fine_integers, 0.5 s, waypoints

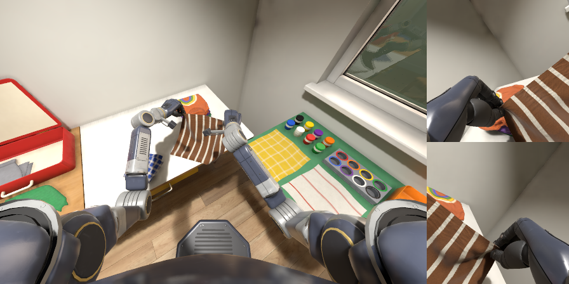R 599 -66 909, 50 0 -87, 86 -8 50, 0, tips 16 43 124, 22 51 126, 4 47 126, -12 47 122, -28 49 109. L 661 162 911, 43 -26 -86, -78 37 -50, 0, tips 16 -42 124, 22 -51 126, 6 -46 126, -12 -47 122, -27 -49 110. Base. Head 0 54. Camera 107 1 1431, 58 0 -82, 0 -100 0
59948,-6631,90873,20087,18618,5422,0,1628,4267,12432,2176,5101,12589,443,4674,12565,-1234,4697,12186,-2766,4901,10931,66117,16209,91084,-14961,23941,-6825,0,1559,-4248,12435,2195,-5070,12581,566,-4608,12557,-1245,-4716,12186,-2704,-4919,10961,0,0,0,10,9500

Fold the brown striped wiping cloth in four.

59068,-6408,90449,20005,18536,5527,0,2035,7909,10272,1847,2818,11486,509,3602,11922,-1232,4740,12182,-2762,4945,10927,65521,16312,90701,-14987,23767,-6881,0,2018,-7963,10272,1874,-2815,11462,477,-3557,11939,-1243,-4762,12183,-2702,-4914,10961,3,2,-1,29,9497
